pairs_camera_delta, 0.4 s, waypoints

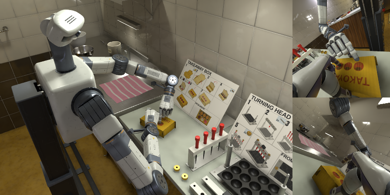R 21 117 1408, 9 18 98, 1 -98 18, 58, tips 17 -4 124, 15 95 125, 7 44 74, -10 41 66, -21 39 59. L 87 120 1428, -14 90 42, 18 -39 90, 54, tips 14 2 124, 15 -91 126, 6 -44 65, -10 -42 58, -22 -41 53. Base. Camera 953, -6 -83 -55

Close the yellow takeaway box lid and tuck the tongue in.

R: position x=-5 y=+4 z=-5 rotation rx=+0.4 ry=+0.1 rz=-0.3 grip=-10 thumb thumb_x=-4 thumb_y=+10 thumb_z=+1 index index_x=+0 index_y=+0 index_z=+0 middle middle_x=+0 middle_y=+0 middle_z=-1 ring ring_x=+0 ring_y=+0 ring_z=+0 little little_x=+0 little_y=+0 little_z=+0 | L: position x=+0 y=+6 z=+4 rotation rx=+1.0 ry=-0.1 rz=+0.1 grip=-15 thumb thumb_x=+1 thumb_y=-7 thumb_z=+1 index index_x=+0 index_y=+6 index_z=+1 middle middle_x=+0 middle_y=+0 middle_z=-1 ring ring_x=+0 ring_y=-1 ring_z=-2 little little_x=+0 little_y=+0 little_z=-1
